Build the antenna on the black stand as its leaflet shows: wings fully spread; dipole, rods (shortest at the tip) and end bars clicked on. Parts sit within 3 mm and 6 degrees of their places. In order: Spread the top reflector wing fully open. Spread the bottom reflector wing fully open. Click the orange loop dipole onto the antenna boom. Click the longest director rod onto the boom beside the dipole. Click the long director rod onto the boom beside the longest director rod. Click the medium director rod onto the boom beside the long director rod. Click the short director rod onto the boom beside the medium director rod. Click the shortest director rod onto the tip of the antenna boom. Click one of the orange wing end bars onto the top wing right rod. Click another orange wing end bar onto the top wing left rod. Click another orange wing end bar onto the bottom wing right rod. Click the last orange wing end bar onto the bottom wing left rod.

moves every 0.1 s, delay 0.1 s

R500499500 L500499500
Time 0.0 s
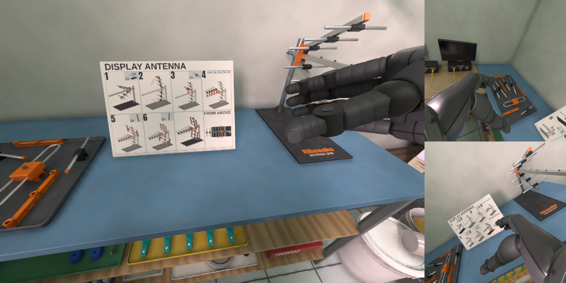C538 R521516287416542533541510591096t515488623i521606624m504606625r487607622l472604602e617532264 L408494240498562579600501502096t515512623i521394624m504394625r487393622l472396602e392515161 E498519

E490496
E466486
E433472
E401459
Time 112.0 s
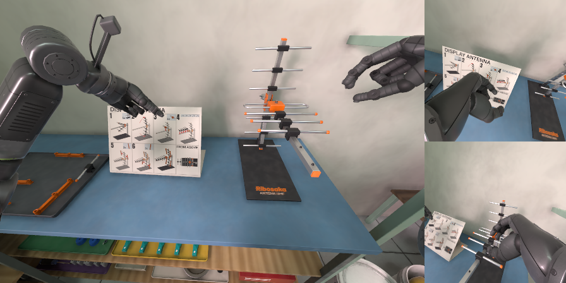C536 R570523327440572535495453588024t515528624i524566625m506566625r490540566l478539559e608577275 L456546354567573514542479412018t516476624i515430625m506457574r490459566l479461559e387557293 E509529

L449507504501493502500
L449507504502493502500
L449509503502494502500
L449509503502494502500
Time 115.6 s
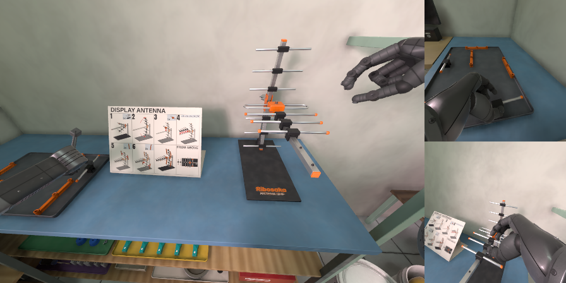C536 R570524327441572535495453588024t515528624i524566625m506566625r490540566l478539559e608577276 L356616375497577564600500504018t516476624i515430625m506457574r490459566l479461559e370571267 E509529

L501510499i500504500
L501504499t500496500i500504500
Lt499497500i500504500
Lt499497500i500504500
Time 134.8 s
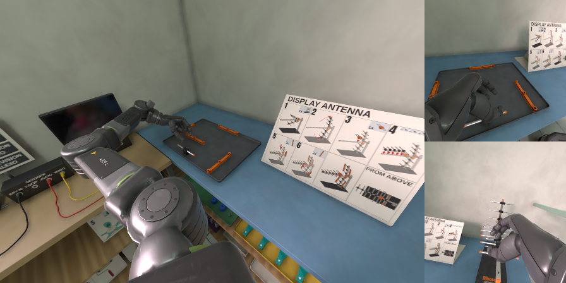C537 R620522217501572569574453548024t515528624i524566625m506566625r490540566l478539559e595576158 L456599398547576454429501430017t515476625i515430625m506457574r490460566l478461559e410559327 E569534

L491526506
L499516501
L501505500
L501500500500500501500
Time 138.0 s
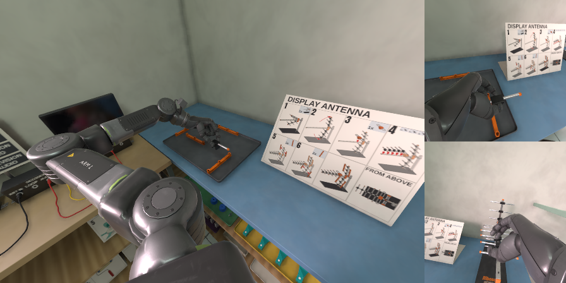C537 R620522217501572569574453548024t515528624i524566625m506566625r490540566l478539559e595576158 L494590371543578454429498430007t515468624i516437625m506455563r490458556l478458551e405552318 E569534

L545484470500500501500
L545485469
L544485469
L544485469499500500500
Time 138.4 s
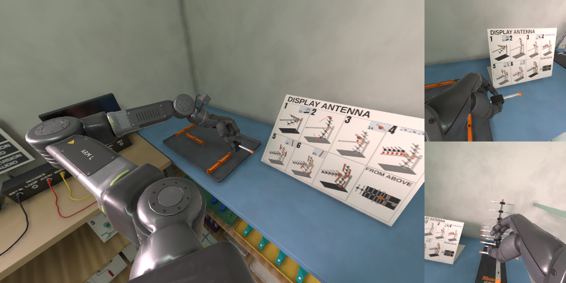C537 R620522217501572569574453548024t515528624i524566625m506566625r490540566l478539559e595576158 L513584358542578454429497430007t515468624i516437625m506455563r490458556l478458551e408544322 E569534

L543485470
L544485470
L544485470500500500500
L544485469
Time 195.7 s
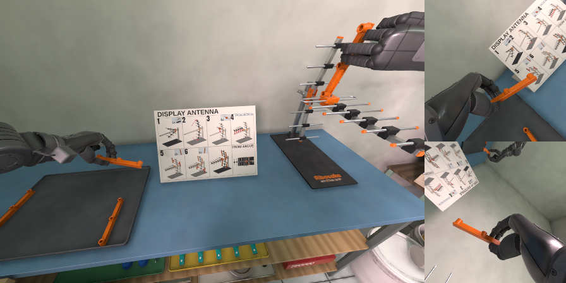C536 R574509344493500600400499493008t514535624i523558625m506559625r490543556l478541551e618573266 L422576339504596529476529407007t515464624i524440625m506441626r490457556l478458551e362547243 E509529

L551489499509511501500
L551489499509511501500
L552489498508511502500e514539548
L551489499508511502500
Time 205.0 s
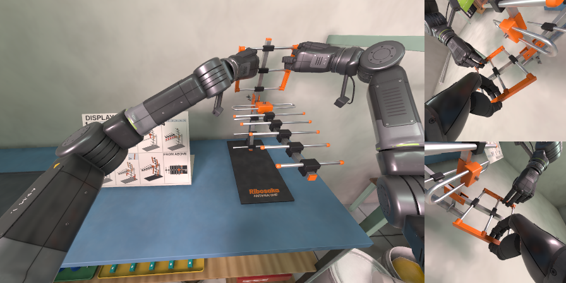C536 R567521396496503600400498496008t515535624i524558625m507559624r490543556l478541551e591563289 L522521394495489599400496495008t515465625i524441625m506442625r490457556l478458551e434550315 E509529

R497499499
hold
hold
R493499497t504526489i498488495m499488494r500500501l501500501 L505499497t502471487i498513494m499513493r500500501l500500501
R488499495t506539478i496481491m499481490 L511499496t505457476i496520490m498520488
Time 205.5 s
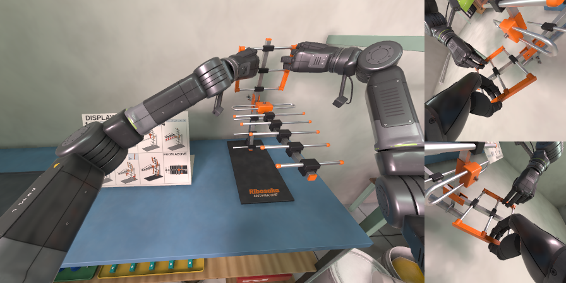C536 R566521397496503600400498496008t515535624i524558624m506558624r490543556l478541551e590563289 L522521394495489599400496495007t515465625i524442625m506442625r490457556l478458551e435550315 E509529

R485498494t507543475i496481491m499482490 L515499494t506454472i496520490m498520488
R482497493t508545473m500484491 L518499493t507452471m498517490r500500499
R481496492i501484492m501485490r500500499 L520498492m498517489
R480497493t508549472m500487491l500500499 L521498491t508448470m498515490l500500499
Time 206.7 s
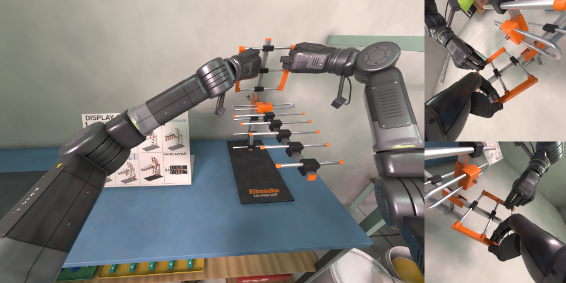C536 R565521396495503600400498495007t513531624i518553622m504553621r490543556l478542551e590564290 L524521393496489599400496495006t516468625i518446623m505447622r490457556l478458551e435550315 E509529

R504497501
hold
Rt504536484i498486493m500487493 Lt503463484i499516493m499515492
R503498501t501513496i499495498m500495498 Lt501486496i500506498m500506498
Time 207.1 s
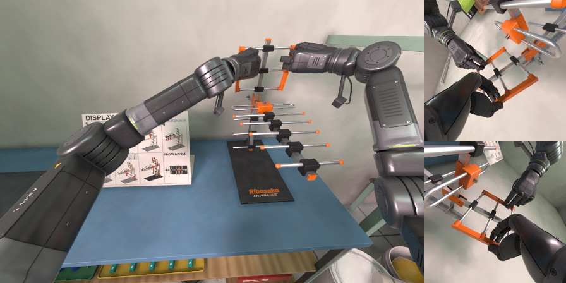C536 R565521396495503600400498495007t514532624i522553622m505553621r490543556l478542551e590564290 L523521393496489599400496496006t517467625i521446623m506446623r490457556l478458551e435550315 E509529

Rt500499500i499500500m499500500 L496500501t500501500i499500500m499500500
R502499501i499501500m497501500 Li499499500m499499500
Rt499499500i500502500m499501500 Lt500501500i499498500m500498500
Rt500498500i500502500m499502500 Lt500502500i500498500
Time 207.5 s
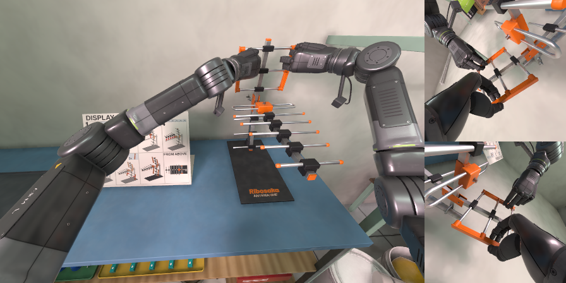C536 R565521396495502600400498495011t515530625i523555623m505555622r490543556l478542551e590564290 L524521393496489599400496496010t517469626i521444624m506444623r490457556l478458551e435550315 E509529

Rt500494500i500506501m500506501r500499501l500499501 Lt500506499i500494500m500495500r500501502l500501501
Rt500493499i500513501m501513502r500500503 Lt499508499i502486501m500488501r500503503
Rt500496500i501513502m501514503r500499504l500499504 L498499499t499505499i502486501m500486501r500502506l501502505
R499498495t501500500i501507501m501507502r500497505 L499499495t499501499i502493501m500493501r500501504l501501504
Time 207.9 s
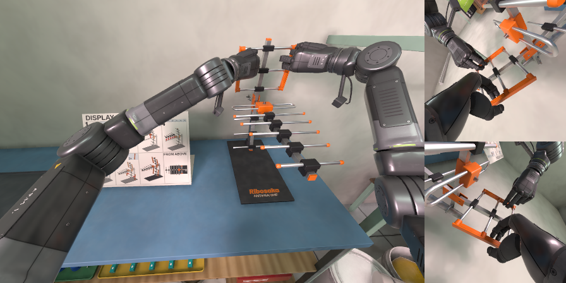C536 R566521397496502600400498496027t514524624i523565624m505566623r490543558l478541552e590563290 L523521394495489599400496495027t516476625i522433625m506435624r490460558l478459552e435550315 E509529

R500498491i501500501m501500501r500498506l501499506 L500499489501499500500t499499500i501501501m500500501r500500503l501501506
R500499483500503500500 L501501478501495500500i501504501r500500502
R500497473500506500500t500501500i500499500r500500502l501499504e521516486 L499502468500491499500i501503500r500500502l501501503
R501495462500506500500r500500502l500500502 L487502465500486498500r500500502e499504500
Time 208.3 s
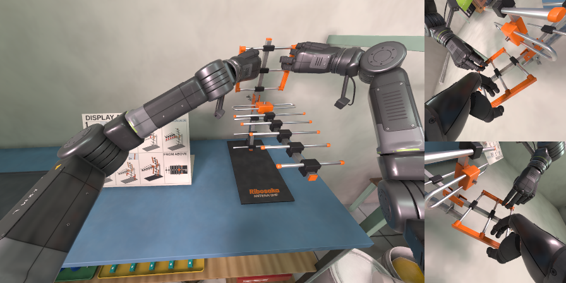C536 R566521393498502600400498498029t515525625i524568625m506569625r490540564l479539558e593566288 L523521389492488599400496492029t515476625i523430626m506431625r490460562l479461558e435552315 E509529

R503492454500504500500l500500501 L472500467500483497500t500499500r500500502l500500501
R505489453501500499500 L462498470496486496500r500500502
R507487453501497499500 L457498471490491495500
R507486455500495500500 L462498475486498495500
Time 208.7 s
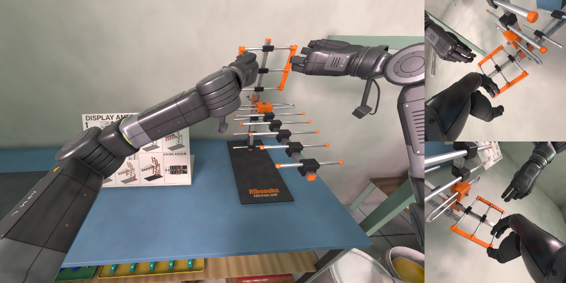C536 R568518375504502600400499504028t515525625i524568625m506568625r490540566l478539559e604572279 L512522375472491596404500472028t515475625i524432625m506432625r490460565l479461559e431553315 E509529

R508485454500495500500 L468497477484503494500
R508486454501495500500 L474496479483505493500
R508486454501495500500 L477496481483507493500
R506488464500496499500 L479498482484508494500
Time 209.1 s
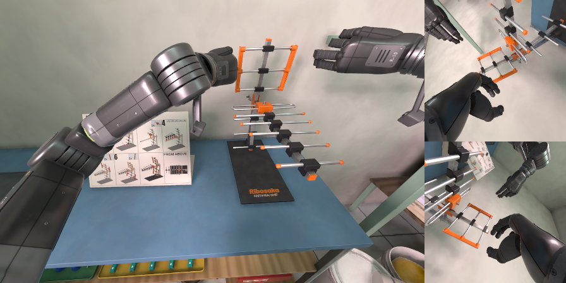C536 R572512355497500600400499497028t515525625i524568625m506568625r490540566l478539559e614573270 L498522365475516596403502474027t515475625i524432625m506432625r490460566l479461560e420551313 E509529

R504491474500497499500 L479500483484508494500
R501494486 L480504484483507493500
R500497496 L481509484483507493500
L481514483484508494500
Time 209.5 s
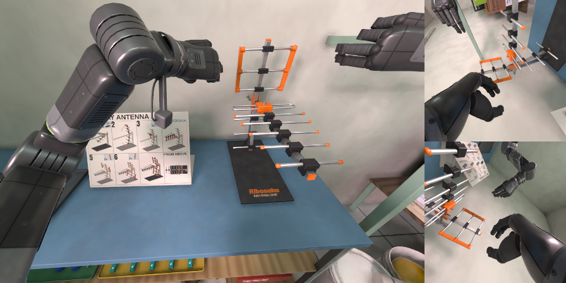C536 R573509343493500600400500493028t515525625i524568625m506568625r490540566l478539559e618572265 L489525357491543590401507486027t515475625i524432625m506432625r490460566l479461560e410553309 E509529

L481519482484508494500
L482524482484508493500
L482531483484508493500e474522484
L483539483484508494500
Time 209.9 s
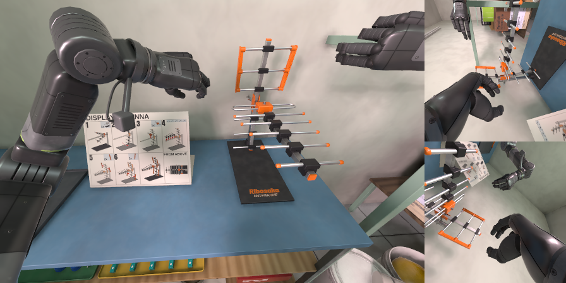C536 R574509344493500600400500493028t515525625i524568625m506568625r490540566l478539559e618572265 L483534349505562579401514495027t515475625i524432625m506432625r490460566l479461560e402559305 E509529

L484544483485508494500
L485546483485508494500
L486546484485507494500
L489538487488505495500
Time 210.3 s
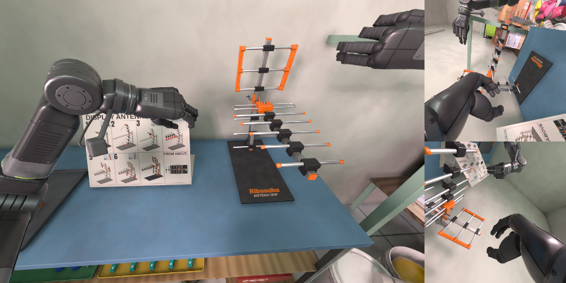C536 R574509343493500600400500493028t515525625i524568625m506568625r490540566l478539559e618572265 L477553341520577561403523503027t515475625i524432625m506432625r490460566l479461560e390571295 E509529

L492527491491504497500
L496514495
L499504498
hold
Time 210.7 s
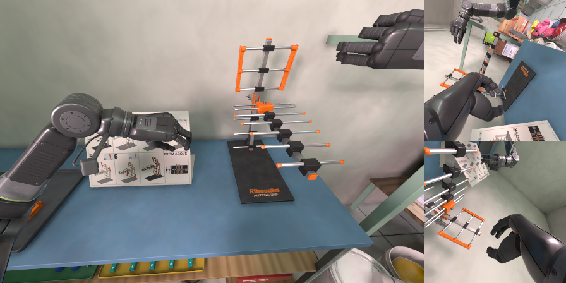C536 R574509343493500600400500493028t515525625i524568625m506568625r490540566l478539559e618572266 L474566337527583549404529505027t515475625i524432625m506432625r490460566l479461560e384578287 E509529

hold
hold
B499504500
B498512500
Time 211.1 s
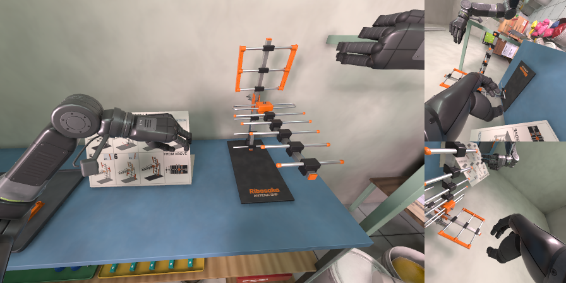C536 R574509344493500600400499493028t515525625i524568625m506568625r490540566l478539559e617572265 L473566337527583549404528505027t515475625i524432625m506432625r490460566l479461560e383578287 E509529

B496521500
B495529500
B494536500
B492543500
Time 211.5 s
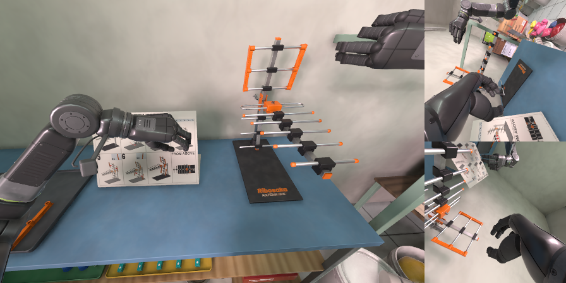C536 R573509343493500600400500493028t515525625i524568625m506568625r490540566l478539559e619572266 L473566337527583549404528505027t515475625i524432625m506432625r490460566l479461560e385578287 E509529

B491549500
B490554500
B489559500
B489563500
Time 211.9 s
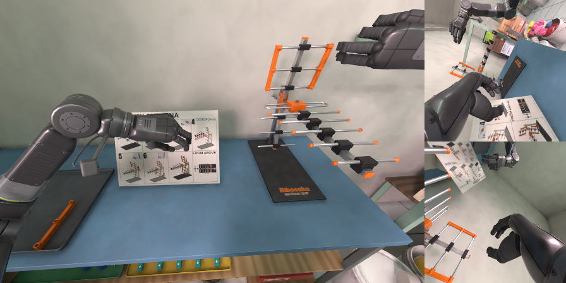C536 R573509343493500600400499493028t515525625i524568625m506568625r490540566l478539559e617572266 L473566337527583549404528505027t515475625i524432625m506432625r490460566l479461560e383578287 E509529

B488566500
B488567500
B488567500
B488566499
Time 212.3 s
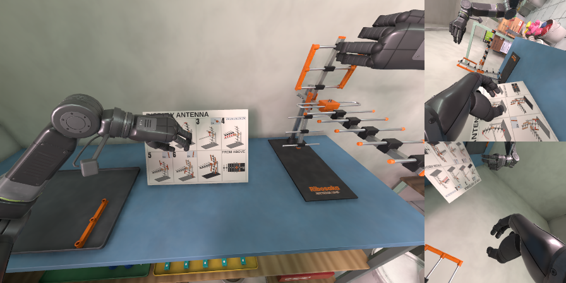C536 R574509343493500600400500493028t515525625i524568625m506568625r490540566l478539559e622572266 L474566337527583549404528505027t515475625i524432625m506432625r490460566l479461560e388578287 E509529

B488564499
B489561500
B490558501
B491552500
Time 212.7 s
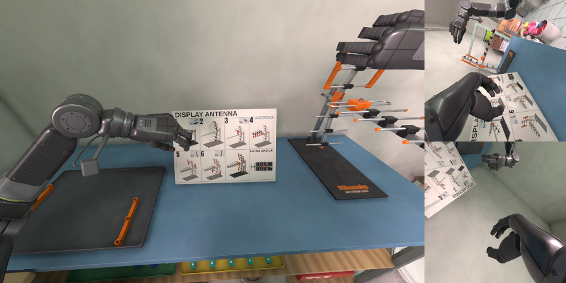C536 R574509344493500600400500493028t515525625i524568625m506568625r490540566l478539559e618572266 L474566337527583549404528505027t515475625i524432625m506432625r490460566l479461560e384578287 E509529

B492546500
B493540500
B494533500
R501499498 B495524500
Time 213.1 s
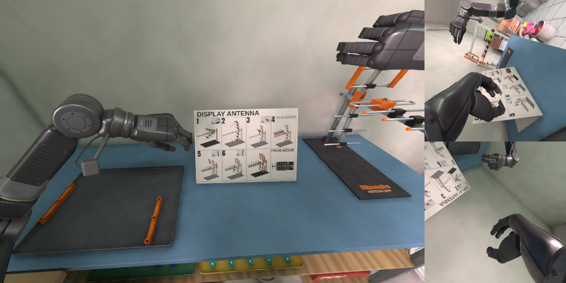C536 R574509344493500600400500493028t515525625i524568625m506568625r490540566l478539559e619572265 L474566337527583549404529505027t515475625i524432625m506432625r490460566l479461560e385578287 E509529

B497517500
B498509500
hold
hold
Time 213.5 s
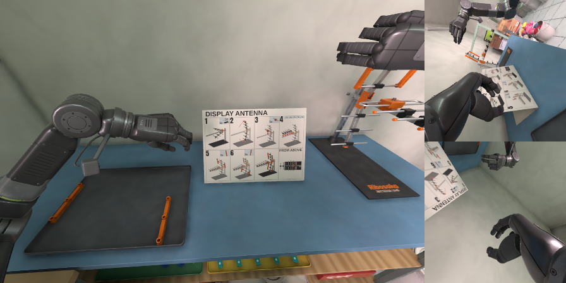C536 R574509343493500600400500493028t515525625i524568625m506568625r490540566l478539559e619572265 L474566337527583549404529505027t515475625i524432625m506432625r490460566l479461560e385578287 E509529

hold
hold
hold
hold
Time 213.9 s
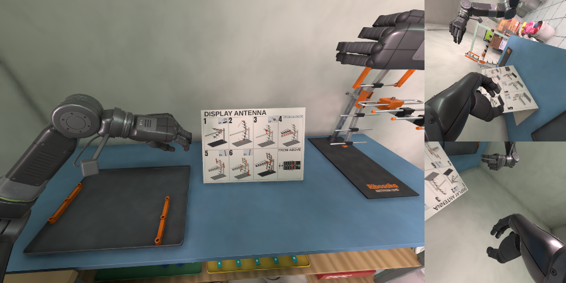C536 R574509343493500600400500493028t515525625i524568625m506568625r490540566l478539559e618572265 L473566337527583549404528505027t515475625i524432625m506432625r490460566l479461560e384578287 E509529

hold
hold
L496509497496501498500t500499500i500501500m500501500
L491520496491503496500
L486530495487504496500
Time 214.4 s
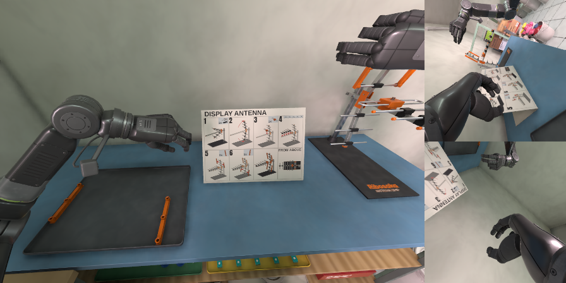C536 R574509343493500600400500493028t515525625i524568625m506568625r490540566l478539559e618572265 L473568337528584546405529505027t515474625i524432625m506432625r490460566l479461560e383579286 E509529

L484536493484504496500
L483537492482503498500
L484535493482503502500
L486529493483502506500
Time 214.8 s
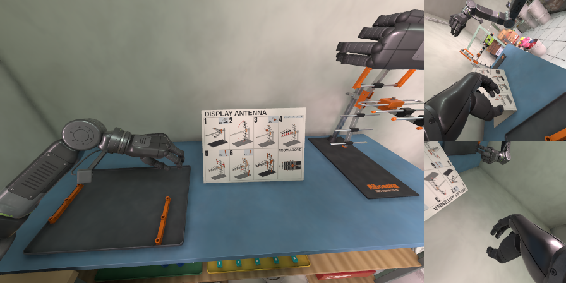C536 R574509343493500600400500493028t515525625i524568625m506568625r490540566l478539559e618572266 L467583333535590524407536503026t515474625i524433625m506433625r490460566l479461560e379584278 E509529

L487524493484501510500
L489518494486500513500
L491518494488500515500
L492525495489500515500
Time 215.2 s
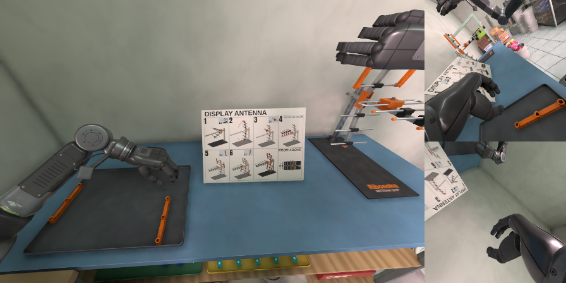C536 R574509343493500600400500493028t515525625i524568625m506568625r490540566l478539559e618572266 L460596329520598499402520497026t515474625i524433625m506433625r490460566l479461560e380583280 E509529

L494533495490500514500
L496533497494500509500
L498526498
L499514499500500501500
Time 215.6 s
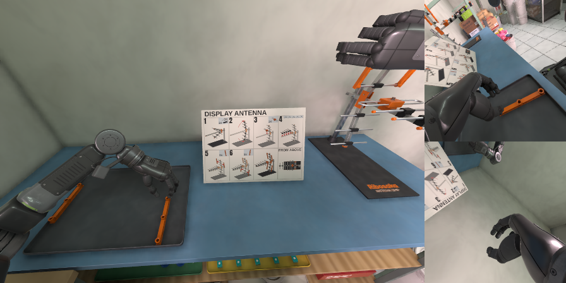C536 R574509343493500600400500493028t515525625i524568625m506568625r490540566l478539559e618572265 L457609328504599487400503495026t515474625i524433625m506433625r490460566l479461559e382586280 E509529

L500504499
L501499499500500500500
L500499499
L499501499
